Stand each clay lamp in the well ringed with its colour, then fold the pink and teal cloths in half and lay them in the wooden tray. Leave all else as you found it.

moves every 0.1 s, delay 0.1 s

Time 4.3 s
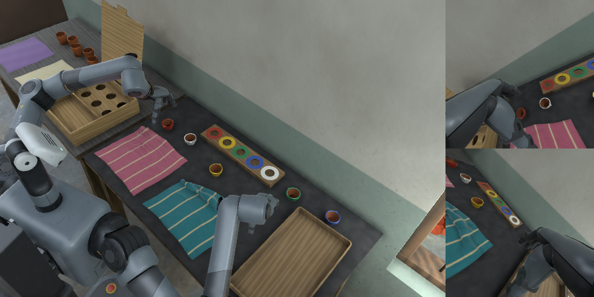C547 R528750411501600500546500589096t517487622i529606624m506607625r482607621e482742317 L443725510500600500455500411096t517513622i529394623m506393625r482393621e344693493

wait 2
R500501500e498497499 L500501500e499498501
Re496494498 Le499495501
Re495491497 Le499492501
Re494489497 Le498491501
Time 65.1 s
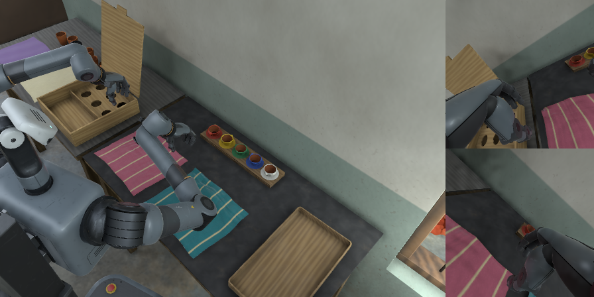C547 R457764506500600498567502574050t517514624i527582625m506579625r485579621e480742410 L398725531500600500455500411047t517485624i526422625m506421625r485421621e302682483

R499500501t500508499i500496499m500497499
Rt500501500i500499500m500499500
Ri500498500
Rm500501500
Rm500501500 B493500498
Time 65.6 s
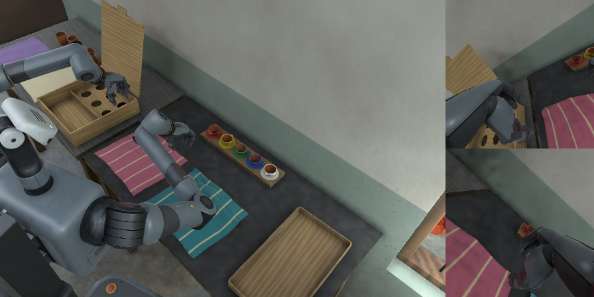C547 R456764506500600498568501573045t517517623i526579625m506578625r485579621e479742411 L398725531500600500455500411047t517485624i526422625m506421625r485421621e302682483

B479500493
R499498498501500499500 B464500487
B454501482
B450501481
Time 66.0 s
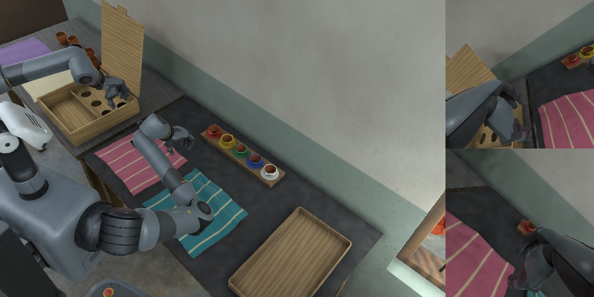C547 R455765499500600498569502572046t517516624i526578625m506578625r485579621e476742402 L398727525500600499453499412047t517485624i526422625m506421625r485421621e300682477

B453501483
B462501488
B477500492
hold
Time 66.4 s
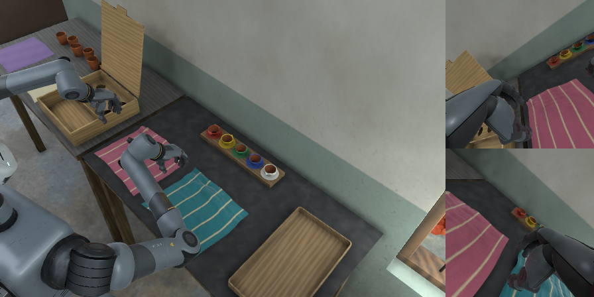C547 R451763475501600499573500568046t517516624i526578625m506578625r485579621e468742379 L395725504500600500448501414047t517485624i526422625m506421625r485421621e296682463

hold
hold
hold
hold
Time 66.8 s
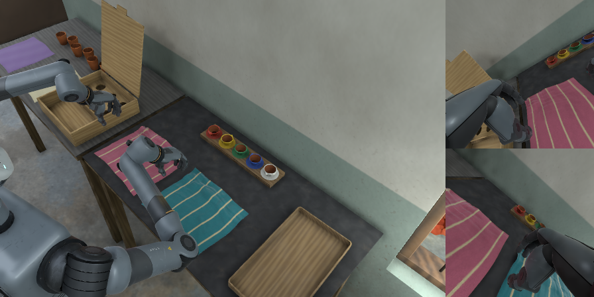C547 R451764474500600499573501568046t517516624i526578625m506578625r485579621e467742377 L395726503500600500448500414047t517485624i526422625m506421625r485421621e295682462

hold
hold
hold
hold
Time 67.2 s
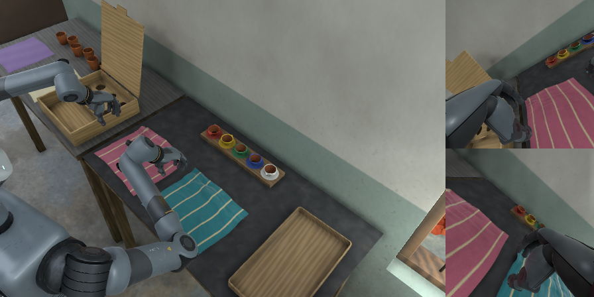C547 R451763474501600499573500568046t517516624i526578625m506578625r485579621e467742377 L395725503500600500448500414047t517485624i526422625m506421625r485421621e295682462

L501500498499500499500
L505501494496499497500
L509502490493498494500
L513503487490498492500
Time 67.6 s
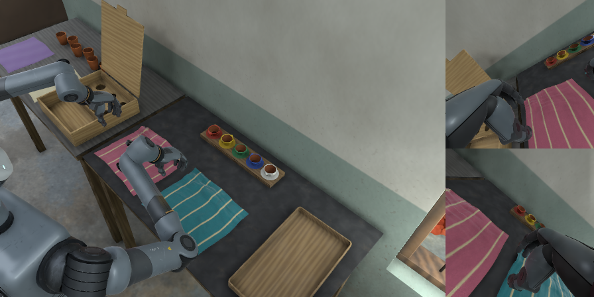C547 R451763474501600499573500568046t517516624i526578625m506578625r485579621e467742377 L396726502502600497449499414047t517485624i526422625m506421625r485421621e295682462

L516502483487497489500e501503501
L519501480484495487500e501502501
L522498478480493485500e503503502
L524496476476492483500e502506502
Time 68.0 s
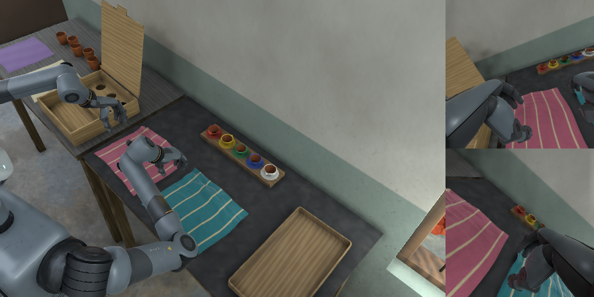C547 R451763474501600499573500568046t517516624i526578625m506578625r485579621e467742377 L403727494518596479452490413047t517485624i526422625m506421625r485421621e296684463

L526492477474490482500e502507502
L527487479470487481500e502507502
L528481482466485480500e501509502
L527477488463483480500e502509502
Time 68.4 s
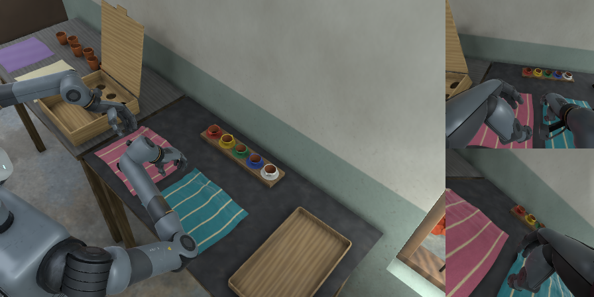C547 R451764474501600499573500568046t517516624i526578625m506578625r485579621e467742377 L416722483547572449460466415047t517485624i526422625m506421625r485422621e297686464

L525474496460481481500e502509502
L524471506457478481500e504512503
L521471516453476481500e502513502
L517474526450474481500e502512501
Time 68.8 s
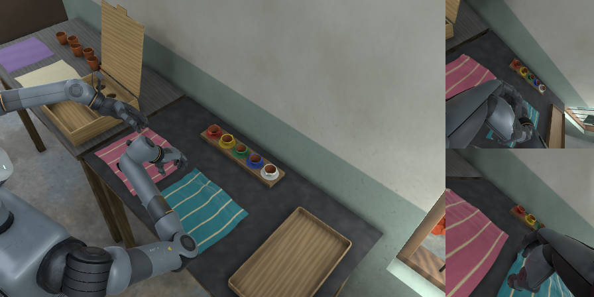C547 R451763474500600499573500568046t517516624i526578625m506578625r485579621e467742377 L429709480578518440468430436047t517485624i526422625m506421625r485422621e299691465

L512480537446471482500e500514502
L506488545443469484500e500513500
L499497551438468484500e501515501
L494505553434468484500
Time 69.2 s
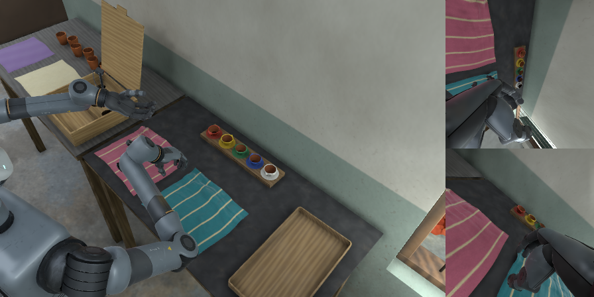C547 R451763474501600499573500568046t517516624i526578625m506578625r485579621e467742377 L435698497592463489462408491047t517485624i526422625m506421625r485422621e299696465

L490509547434471483500
L488510537438474483500
L487511528441477482500
L486513523444478481500
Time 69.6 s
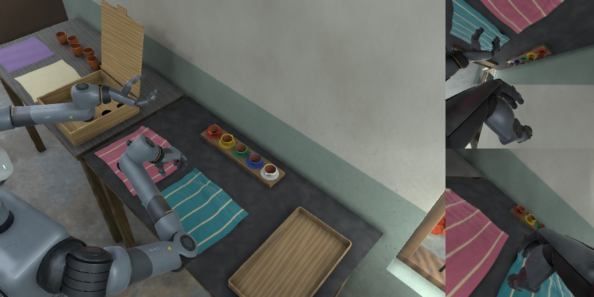C547 R451763474501600499573500568046t517516624i526578625m506578625r485579621e467742377 L430701521570471566432444547047t517485624i526422625m506421625r485422621e300702465

L483519522444477482500e501512499
L480527522444475482500e501510499
L476536521445472484500e500511498
L474542517449471488500e501512498
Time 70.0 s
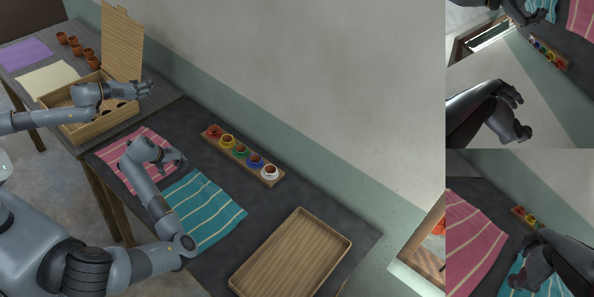C547 R451763474501600499573500568046t517516624i526578625m506578625r485579621e467742377 L422712532539526588408508539047t517485624i526422625m506421625r485422621e300707465

L473543509454472492500e502513498
L474542502459474495500e502513498
L476540496464476497500e502512498
L478536492468478499500e501509498
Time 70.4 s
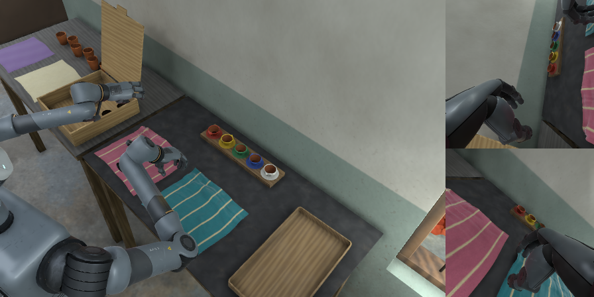C547 R451763474501600499573500568046t517516624i526578625m506578625r485579621e467742377 L409733536514579560406530482047t517485624i526422625m506421625r485422621e301713464

L481531489471481499500e500507498
L485524487476484500500e501506499
L487521487479486501500e501505499
L490516488483489501500e501504499
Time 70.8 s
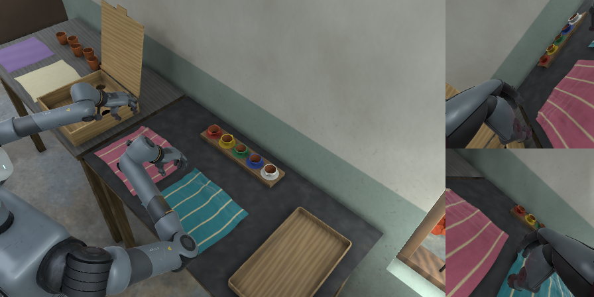C547 R451763474501600499573500568046t517516624i526578625m506578625r485579621e467742377 L400748530503598522418515444047t517485624i526422625m506421625r485422621e301716463

L492511490487492501500e501503499
L495508493491495501500
L497504496496497500500
hold
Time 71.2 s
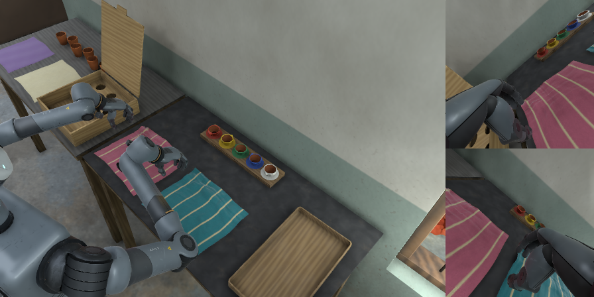C547 R451763474501600499573500568046t517516624i526578625m506578625r485579621e467742377 L396754525500600501426501432047t517485624i526422625m506421625r485422621e301718462

hold
hold
hold
R491505504501500500500 L500511500
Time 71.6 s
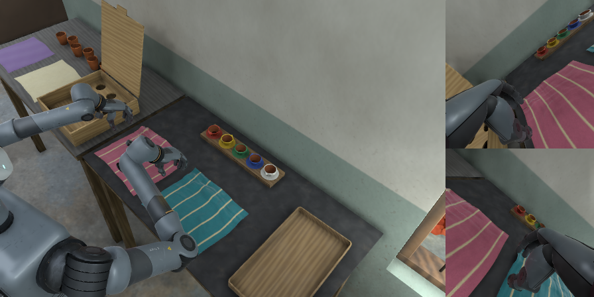C547 R451763474501600499573500568046t517516624i526578625m506578625r485579621e467742377 L396754524500600500427501432047t517485624i526422625m506421625r485422621e301718462

R482511509502500499500 L499523500
R474517514502500498500 L498534501501500499500
R469520517502500498500 L498540501502500498500
R472521514502500499500 L499539500502500498500
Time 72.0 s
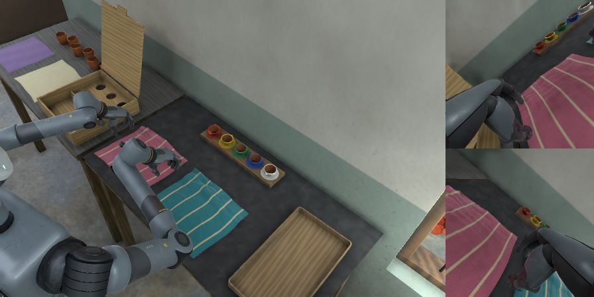C547 R442769479502600501573498568046t517516624i526578625m506578625r485579621e463743380 L396765525501600501427502432047t517485624i526422625m506421625r485422621e300722461

R480520510502500499500 L499532500
R490516505 L500523499501500499500
R497511501 L500514499
R500506499 L500506500
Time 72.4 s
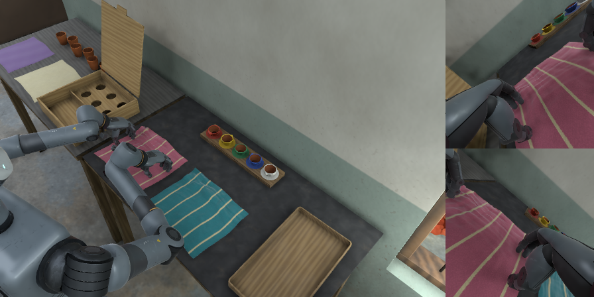C547 R435777483504600503573495568046t517516624i526578625m506578625r485579621e456745384 L395778525503600503427504432047t517485624i526422625m506421625r485422621e300728458

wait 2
R500500500
hold
R500501500 L500500500
R500501500 L500501500
R500502500 L501502499
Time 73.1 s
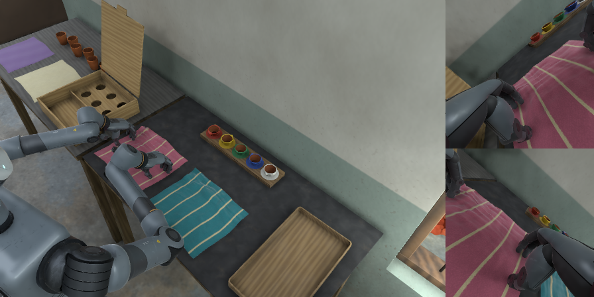C547 R435778483504600503573495568046t517516624i526578625m506578625r485579621e456746384 L395779525503600503427505432047t517485624i526422625m506421625r485422621e300729458

R500502500 L501502499
L500501500
hold
hold
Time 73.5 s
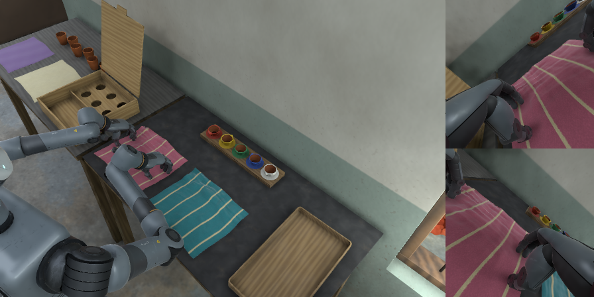C547 R435779483504600503573495568046t517516624i526578625m506578625r485579621e456746383 L395780525503600503427504432047t517485624i526422625m506421625r485422621e301729457

hold
R500501500 L500501500
R500502500 L500502500
R500502500 L500502500
R500502500 L500502500
hold
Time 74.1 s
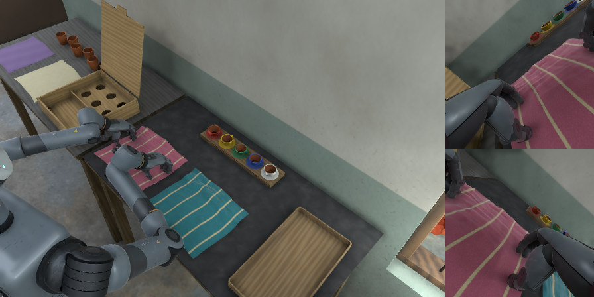C547 R435779483504600503573495568046t517515624i526578625m506578625r485579621e455746383 L395781525503600503427505432047t517485624i526422625m506421625r485422621e301729457

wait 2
Rt500499500 L500502500t499500500
R500502499
hold
R501502500
hold
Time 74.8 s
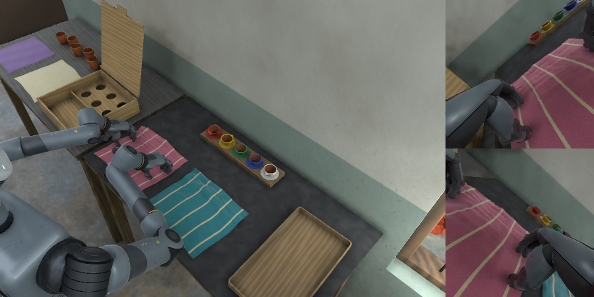C547 R435780483503600503573495568046t517516623i526578625m506578625r485579621e455746383 L395781525503600503427504432047t517485624i526422625m506421625r485422621e301730457

Rt499498500
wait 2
R501502501t500504500i500495500m500495500r500495500 L501502501t500495500i499506500m500505500r500505500
R503503502 L502503503
R504503503i500495500m500495500r500495500 L503503504i499506500m500505500r500505500
R505503504t500505500i500495500m500495500r501494500 L504503505i499506500m500505500r500505500
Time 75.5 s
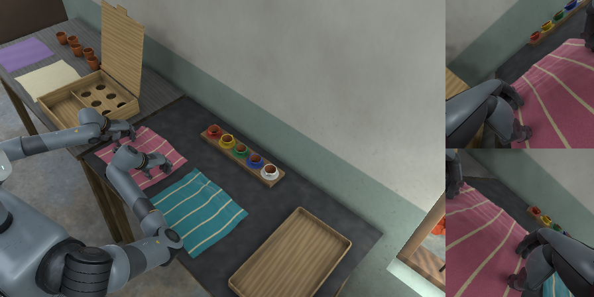C547 R435780483503600503573495568042t517515623i526574625m506574625r485575621e455746384 L396781525503600503427504432042t517485624i526427625m506426625r485426621e302730458

R506503505t500501500i500495500m500495500r501494500 L505503505t500495500i499506500m500505500r500505500
R506503505t500501500i500495500m500495500r501494500 L505503505t500494500i499506500m500505500r500505500
R506503505i500495500m500495500r501494500 L505503505i499507500m500505500r500505500
R506503505t500503500i500495500m500495500r501494500 L505503505t500493500i499507500m500505500r500505500
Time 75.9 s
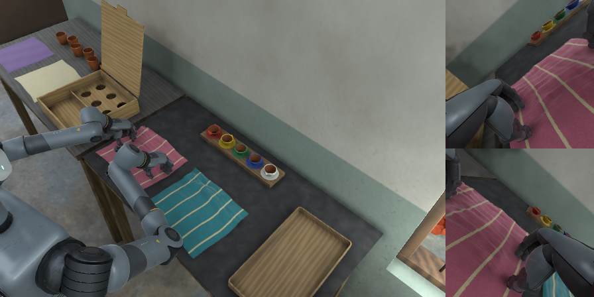C547 R436780484503600503573496568040t516512624i525568625m506568625r486568621e455745384 L397781527503600503427504432035t516484624i525434625m506432625r486432621e304730458

R506503505t500503500i500495500m500495500r501494500 L505503505t500492500i499507500m500505500r500505500
R506503505i500495500m500495500r501494500 L505503505t500492500i499507500m500505500r500505500
R506503505i500495500m500495500r501494500 L505504504t500491499i499507499m500505500r500505500
R506503505i499495500m500495500r501494499 L505504504t500490499i499507499m500505500r500505500
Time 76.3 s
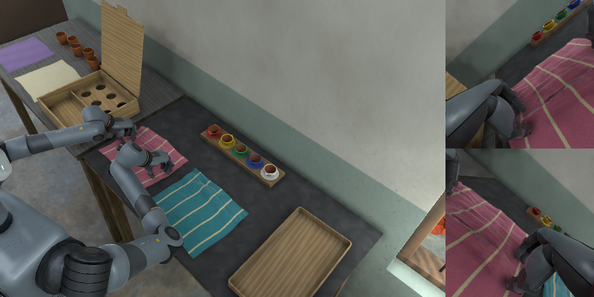C547 R438780486503600503573496568037t516509624i525562625m506562625r486560622e455745385 L399781528503600503427504432024t516481624i524443625m506438625r486438621e306730459

R506502505i499495500m500495500r501494499 L505504505t501489499i499507499m500505500r500506500
R506503505i499494500m500494500r501494500 L505503505m500506500r501506500
R506503505i499494500m500494500 L505503505t501491499i500504499m500506499r501506500
R506503505i499494500m500494500r500495500 L505503505t500491499m500506499r501506500
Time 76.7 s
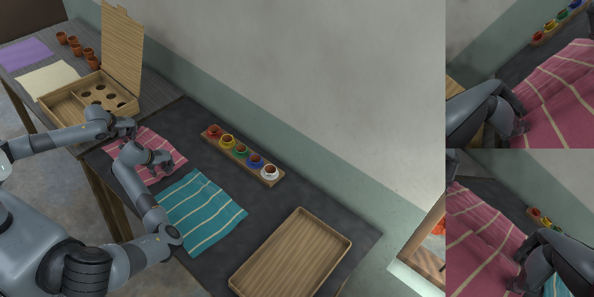C547 R440780487503600503573496568031t516508624i524555625m506555625r487553621e455744386 L400781530503600503427504432011t517475624i524450624m506445625r487445621e308730460

R506503505i499494499m500494500r500495500 L505503505m500505500r501506500
R506503505t501510500i500496499m500499500 L505503504t500492499i500501500m500504500r500505499
R505503504t502526497i499490496m500496497 L504503504t500492499m500504500
Rt503542490i499482492m500491495 Lt500492500
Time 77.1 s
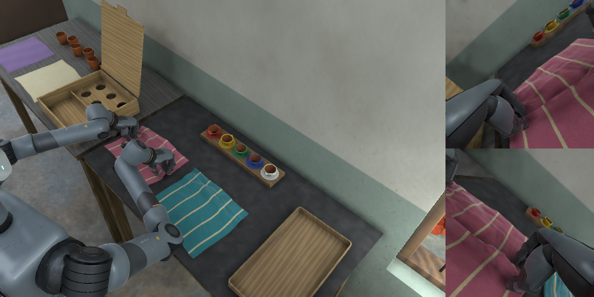C547 R442780489503600503573496568023t516510624i524549624m506550625r487548621e455743386 L402781531503600503427504432002t516470624i524452624m506451624r487452621e310730461

Rt505549482i498477487m500487493 Lt500492500
R501501501t504536484m500489495 Lt500491499
Rt505536484 Lt501489499
Lt501488499
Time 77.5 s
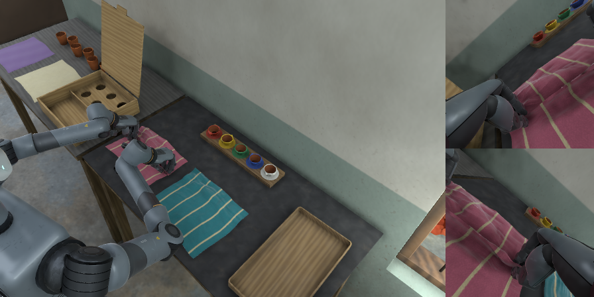C547 R442780489504600503573495568000t517529622i523544623m506545623r487547621e456743386 L402781531503600503427504432000t516467625i524452624m506453624r487452621e311730461

Rt505537483
Lt501484496i500504499m500502499
Lt503469488i499514494m500507497
Lt506456477i498523489m500511494
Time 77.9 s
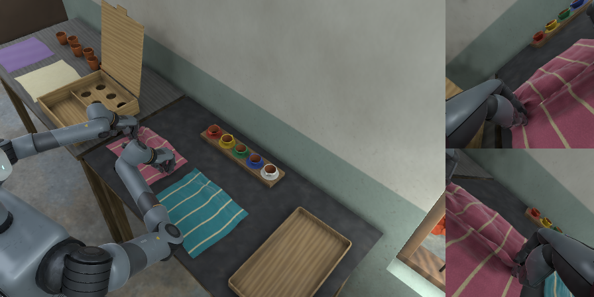C547 R442780489504600503573495568000t516530622i523545623m506545623r487547621e456743386 L402781531503600503427504432000t516464626i524451625m506452625r487452621e311730461

Rt506537483 Lt508451472i498525486m500513492
hold
hold
hold
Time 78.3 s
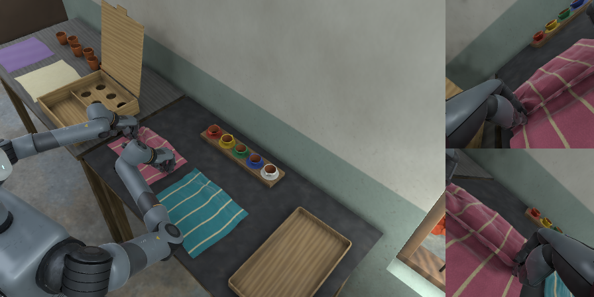C547 R442780489504600503573495568000t516532622i523545623m506546624r487547621e456743386 L402781531503600503427504432000t517463625i524450625m506454624r487452621e311730461

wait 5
R501496501 L501498501
R501490501 L501491501
R501482500500499501500 L501481501500500500500t507453473
R500473499499499501500 L500472500499500501500
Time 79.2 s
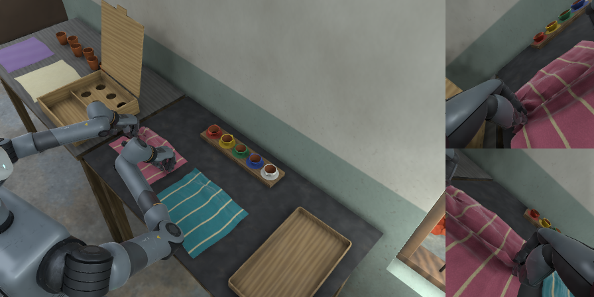C547 R442777490503600503573496568000t516532622i523545623m506546624r487547621e456743387 L403778532503600503427504432000t517463625i524450625m506454624r487452621e310730461

R500464500499500501500 L499463499
R499458500499500501500 L499457500499500501500
R497457497499501501500 L499456499499501502500
R493460493499502501500e502487510 L498458497499503502500
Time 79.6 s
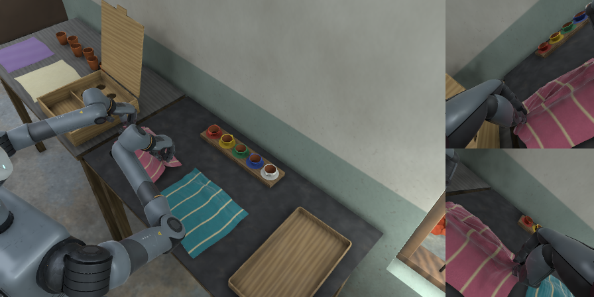C547 R442761489501600502573498568000t516532622i523545623m506546624r487547621e457739389 L403762532502600502427502432000t516461625i524450625m506453624r487452621e310724463

R487464486499505501500 L495463494499506501500
R481469480499508501500 L492468491499509500500
R475474474499511500500e497491508 L489470487500511500500t509463477
R470478471500511500500e521462511 L489478484500512500500i498524487
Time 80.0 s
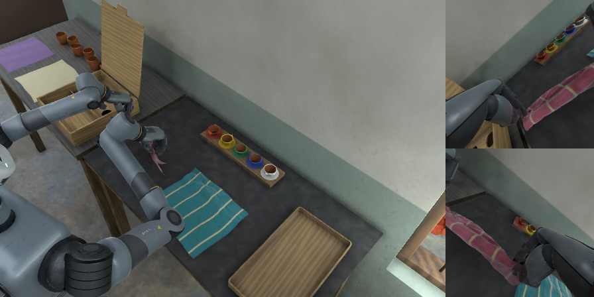C547 R435747484499600501579500561000t516533622i523547624m506546624r487547621e456736393 L400747529501600500420501440000t514451621i524452624m506449626r487452621e308717465

R469483469499512500500m500489493e538426514 L490485484500512501500
R470484464498515500500i498474486e528410516 L491485482500514501500
R473482460498515500500e510420513 L492484480500514500500t503507502i500497500m500500498r500496500
R474480460498513500500e498438510 L492483478500512500500
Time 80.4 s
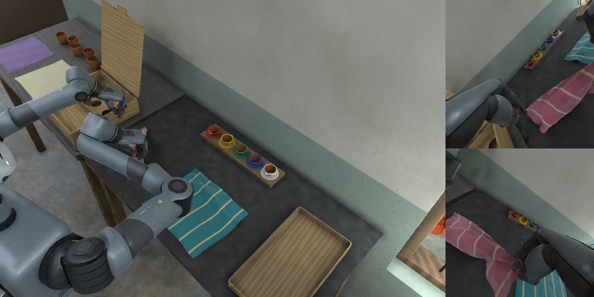C547 R420742474500600501589500545000t519539621i524554626m506546624r487547621e465710400 L395741524500600500410500457000t514451622i524452624m506449626r487452620e301713464

R478481463499510500500e493456507 L494484478501509500500t503506502i500498500e494494499
R485485471499506500500e493471504 L495488482501506500500t504486494i499511495m500507496
R491489480499503500500m500496498e496485502 L496491489t504483492i499513495m500508496
R496494490t501520488e499493500 L499497495500501500500t503491495i499509496m500506497
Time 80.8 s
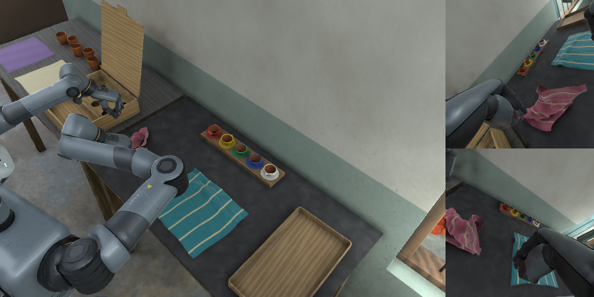C547 R412736463501600500595499533000t519546618i524553626m506536618r487547621e463690403 L393736518500600500405500468000t515452621i524448625m506447626r487449621e298711463

R499501502 L500502502t502498498i500504498m500504498
L499503505t501504500i500501500m500502499
Ri498475486m500504500r500504500 L497500502i500500501m500501500
R498499498 Lt501503501
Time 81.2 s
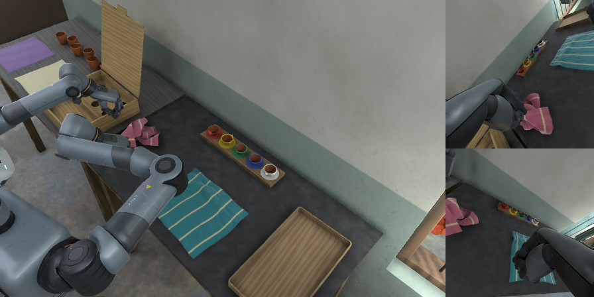C547 R412736463500600500595500532000t519546618i524552626m506536618r487547621e463688403 L393737518500600500405500469000t514454621i524448625m506447626r487448621e298711463

R499499498 Lt500502500i500499500
Rt502518489i498476487 L501500500
Rt501511494i498480491m500504503 Lt500502500
Rt500504497i499485493m500506504 L500500500
